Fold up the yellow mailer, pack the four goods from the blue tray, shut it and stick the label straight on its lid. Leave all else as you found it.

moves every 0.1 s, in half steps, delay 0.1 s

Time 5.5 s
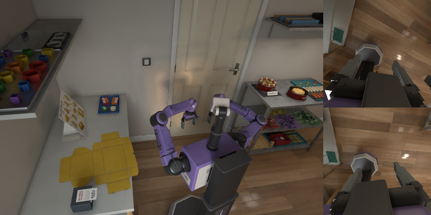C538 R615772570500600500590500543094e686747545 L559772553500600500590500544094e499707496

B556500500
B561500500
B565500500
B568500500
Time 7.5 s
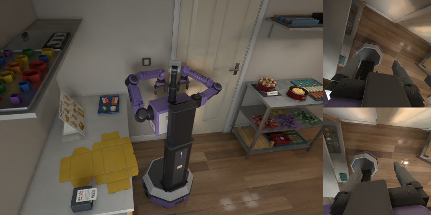C538 R561772683500600500590500543094e634747654 L506773665500600500590500543094e447707607

B507500500
hold
hold
hold
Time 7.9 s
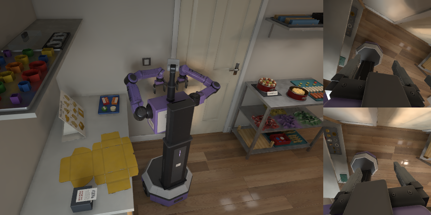C538 R559772687500600500590500543094e632747658 L504773669500600500590500543094e445707610

hold
hold
B500500503
B500500509
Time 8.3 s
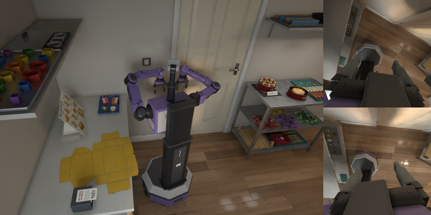C538 R559772686500600500590500543094e632747658 L504773669500600500590500543094e445707610

B500500518
B500500526
L497500499 B499500534
R497500499 B499500542
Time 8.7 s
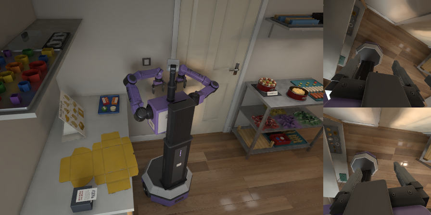C538 R554772688500600500588500547094e628747662 L500772667500600500588500547094e443707606

B499500549
B500500556
L497500499 B500500562
R497500499 B499500567
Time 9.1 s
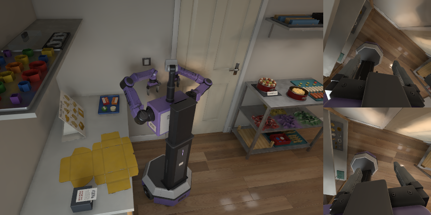C538 R537772689500600500581500559094e614747675 L486772662500600500581500559094e438707593

R497498499 B499500571
B499500576
B499500579
B499500582
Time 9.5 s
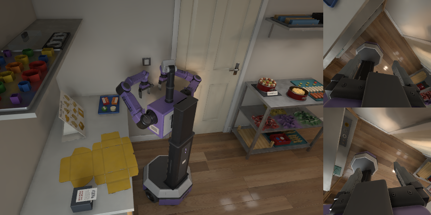C538 R511772687500600500566500575094e589747690 L467772650500600500566500575094e435707573

L499500498 B499500583
R499500498 B499500584
B499500584
B499500583
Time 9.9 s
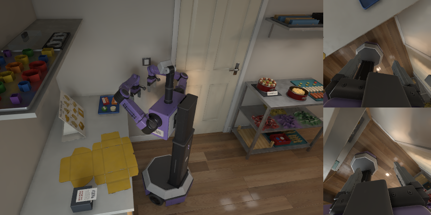C538 R481772678500600500546500589094e557747700 L448773631500600500546500589094e436707548

B499500582
B499500579
B499500575
B499500571
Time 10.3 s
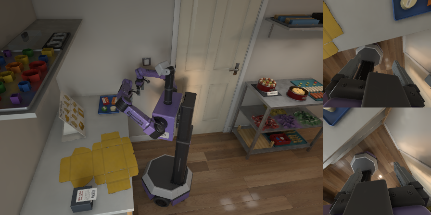C538 R456772663500600500523500597094e524747702 L435773608500600500523500597094e444707525

B499500566
R501500502 B500500561
L501500502 B500500554
R501500502 B499500547
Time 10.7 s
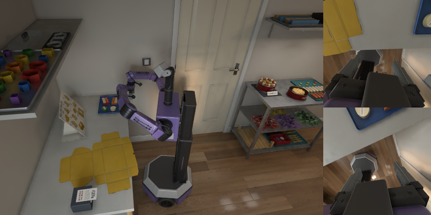C538 R438772645500600500503500600094e497747697 L429773588500600500503500600094e454707509

B499500540
B500500533
B500500525
R501500502 L498500501 B500500516
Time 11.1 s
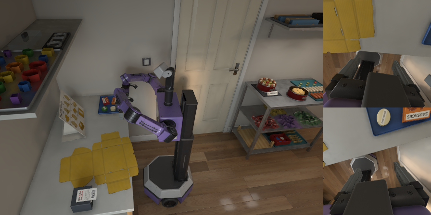C538 R429772633500600500491500600094e481747692 L427772575500600500491500600094e462707499

B500500507
L502498504
hold
hold
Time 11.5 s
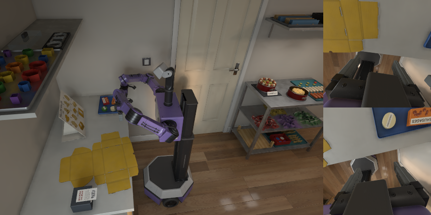C538 R427772630500600500488500599094e478747690 L427773572500600500487500599094e464707498

hold
R490502482494498506497 L470502482513488511497
R481504465485498510500 L435502465526476522492
R468508438477496517495 L394502440542460539500
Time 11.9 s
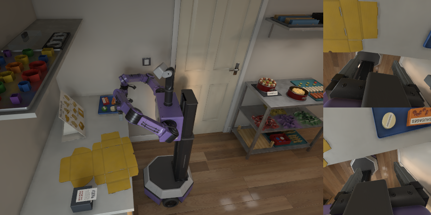C538 R427772630499600499488501599091e478747690 L426772572499600501486499599091e463707497

R457510419470494521488 L365502421552452549495
R452512405468494525500 L349496410559450557500
R447512399466494526493 L346492403563454564493
R447512397467494523500 L346484395562462571500
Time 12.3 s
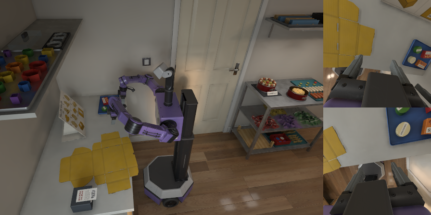C538 R421774618489598485485514598079e475749689 L406773561471593524467467589081e465713477

R446512395470496521494 L352476390560472579490
R446514395473496517500 L363466381555486586500
R449514396476498515493 L382460378547500593489
R453514403482498512500 L414458378535514593500
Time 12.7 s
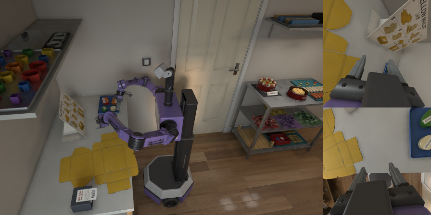C538 R412776601478592468479528594066e468753685 L380769544432560542476427564064e471725457

R457514410487500509500 L445458380521524591500
R459514413492500507492e442526445 L478464370504534585488
R457516410493500504500 L509472355487542580500
R457518405496500502492 L542488344471544567493e586560453
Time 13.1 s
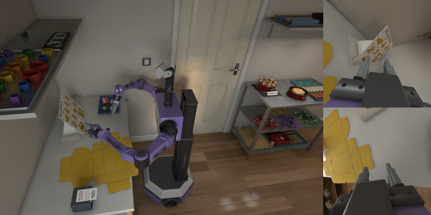C538 R404779584473588460477535591051e456757674 L368761522420508560530419550041e483753441

R455520402 L569506343459538546500
R455520402503502501493 L585528348450526516500
R456522403505502502500e442504404 L592546353443512488500
R457522405510500501500e447504397 L593562355439494465500
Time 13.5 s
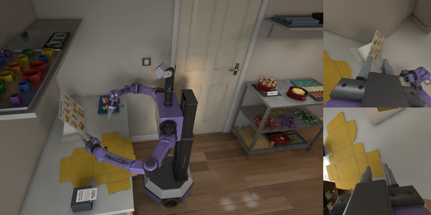C538 R397782570474587459477535591036e447759664 L377762499432503573557439555034e495754435

R457526405514500501500 L591576351438478445500
R455526406517498502500 L585586352438460434500
R453528407518498504500 L579590353441448425500
R455528411520496507497e475492381 L571586360442438425500
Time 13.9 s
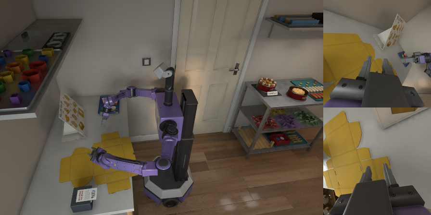C538 R389786554474590465476529593036e439759646 L393773475433543560538450578034e512747430

R457528419522494511497 L567582365444432424500
R461526430520492512500 L559570379449436432500
R469522444516492512500 L551556399457444444500e474490503
R477514462510494510500 L536536430469460460500
